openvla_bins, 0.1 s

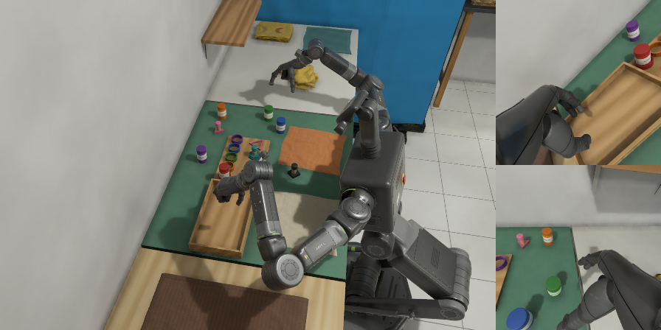R 155 -356 1996, -22 91 34, -78 -38 50, 96, tips 15 -12 123, 23 106 124, 6 106 125, -10 40 66, -22 38 60. L -57 120 1513, 1 70 71, 92 27 -28, 38, tips 15 -21 124, 24 -73 125, 6 -74 125, -10 -41 66, -22 -39 59. Base. Camera 1327, -1 -71 -71

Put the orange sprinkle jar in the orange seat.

114 134 123 134 125 120 255 128 128 128 128 128 128 128 128 128 128 128 128 128 128 128 128 128 128 128 128 128 100 128 128 128 128 128 128 128 128 128 128 128 128 128 128 128 128 128 128
